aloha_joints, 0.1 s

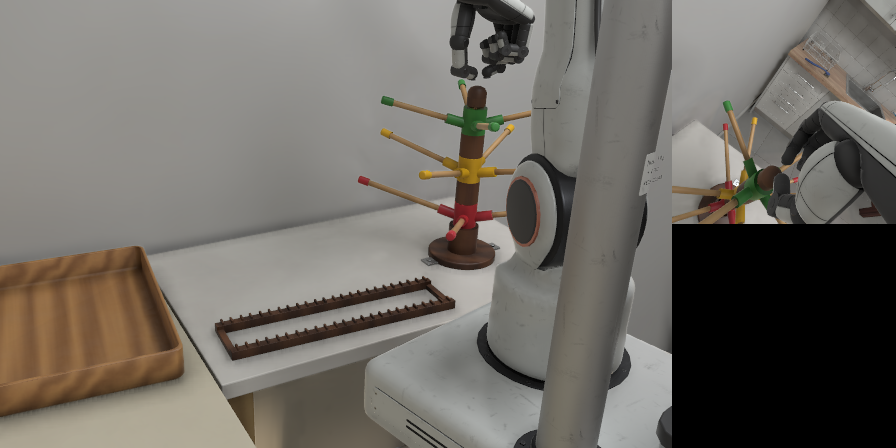R joints 27 5 102 -60 77 63, 485 -352 336, 0 0 -100, -14 -99 0, 5, tips 24 48 155, 25 85 157, 9 62 105, -14 57 94, -30 56 85. Torso joints 539. Base. Camera -327 658 617, 70 -59 -40, -64 -77 2
[0.477, 0.086, 1.776, -1.051, 1.340, 1.102, 0.03, 0.024, 0.048, 0.155, 0.025, 0.085, 0.157, 0.009, 0.062, 0.105, -0.014, 0.057, 0.094, -0.030, 0.056, 0.085, 0.539, 0.000, 0.000, 0.000]

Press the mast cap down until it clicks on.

[0.476, 0.085, 1.776, -1.053, 1.340, 1.101, 0.03, 0.024, 0.048, 0.155, 0.025, 0.085, 0.157, 0.009, 0.062, 0.105, -0.014, 0.057, 0.094, -0.030, 0.055, 0.084, 0.539, 0.000, 0.000, 0.000]
